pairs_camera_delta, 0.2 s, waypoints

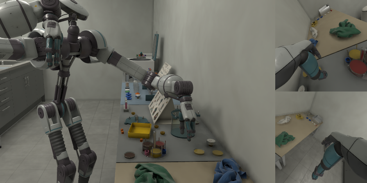R -346 -134 1024, -1 97 25, 19 24 -95, 119, tips 21 -14 152, 30 130 154, 6 130 155. L 251 223 1252, -2 97 23, -23 -23 95, 41, tips 22 -16 153, 22 -100 155, 9 -54 92. Base. Camera 1417, 1 -97 -24

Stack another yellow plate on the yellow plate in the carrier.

R: position x=+0 y=+0 z=+0 rotation rx=+0.1 ry=+0.0 rz=+0.0 thumb thumb_x=+0 thumb_y=+0 thumb_z=+0 index index_x=+0 index_y=+0 index_z=+0 middle middle_x=+0 middle_y=+0 middle_z=+0 | L: position x=+58 y=+20 z=-1 rotation rx=+0.0 ry=-7.0 rz=-2.8 grip=+1 thumb thumb_x=+0 thumb_y=+0 thumb_z=+0 index index_x=+0 index_y=+0 index_z=+0 middle middle_x=+0 middle_y=+0 middle_z=+0 | base forward=+0 left=+0 turn_left=+0.0
